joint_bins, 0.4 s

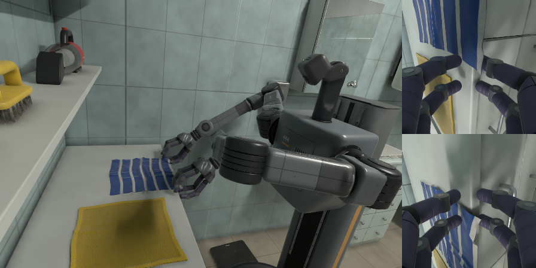R joints 66 130 -100 125 -66 8 -30, 460 -530 870, 77 0 -64, -64 1 -77, 22, tips 22 -21 176, 22 21 176, -22 21 176, -22 -21 176. L joints 98 -10 -103 102 -132 95 -65, 461 -222 872, 77 0 -64, -64 0 -77, 20, tips 22 19 176, 22 -20 176, -22 -21 176, -22 20 176. Torso joints 555. Camera 690 588 1445, -32 -88 -35, -95 30 11

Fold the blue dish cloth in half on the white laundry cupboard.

132 132 126 130 129 131 124 14 128 132 128 128 123 128 128 123 128 128 133 128 129 126 129 129 128 131 129 8 128 123 128 128 133 128 128 133 128 128 128 128 128
